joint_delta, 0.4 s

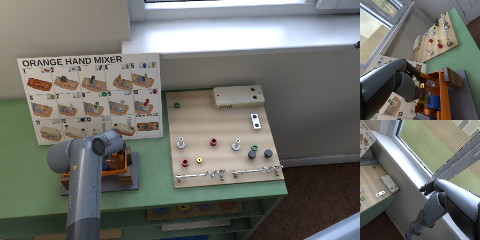R joints 24 90 27 107 -89 104 -157, 421 -331 405, 0 0 -100, 100 0 0, 96, tips 17 -13 122, 29 106 123, 6 107 125, -18 107 121. L joints 27 79 -21 98 113 -62 -68, 584 352 111, 29 -3 -96, -24 97 -10, 2, tips 16 -34 123, 25 -60 125, 6 -45 66, -13 -42 59. Torso joints 604. Camera 104 381 1011, 48 -24 -84, -41 -91 4

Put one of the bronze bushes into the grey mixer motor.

Rt500500500i500500500 L495494497498495506495498t502495499i500504499m500500500r500500500
